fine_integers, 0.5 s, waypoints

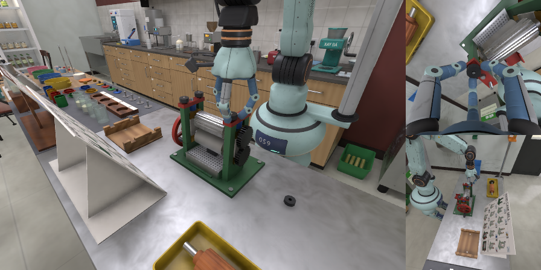R 403 37 227, 0 0 -100, -95 -31 0, 32, tips 0 -24 146, 20 13 146, -22 11 147. Base. Camera 751 278 424, -61 -59 -52, -69 72 -1
40273,3678,22750,25444,-18391,-34,3209,0,-2362,14606,2045,1259,14610,-2192,1095,14703,0,0,0

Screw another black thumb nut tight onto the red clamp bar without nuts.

40264,3677,22739,31065,-4552,-79,3379,0,-2535,14707,2132,1245,14609,-2208,1243,14690,-3,-13,0
